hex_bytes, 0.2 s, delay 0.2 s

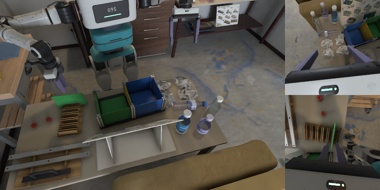R -435 673 578, 1 100 1, -16 -1 99, 27. L 233 506 781, 6 90 -43, -99 0 -13, 128. Base. Camera 1616, 1 79 62, 100 -1 0

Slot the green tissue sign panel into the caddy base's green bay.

7FD7FF854800800800CA1800800800800800800000800800800
